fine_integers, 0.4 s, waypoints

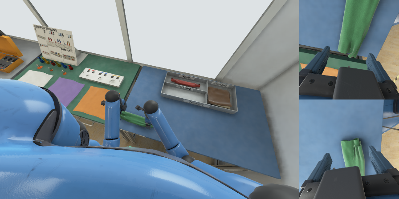R 356 91 65, 4 0 -100, -100 0 -4, 94. L 357 305 65, 5 0 -100, -100 0 -5, 94. Base. Camera 95 20 805, 49 15 -86, 29 -96 0
35571,9131,6455,-21960,21989,-459,9400,35731,30539,6501,-22012,21917,-521,9356,0,0,0

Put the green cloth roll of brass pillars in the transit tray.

35140,8859,2172,-22206,22234,-62,9000,35726,31397,2215,-22268,22113,-105,8956,0,3,3
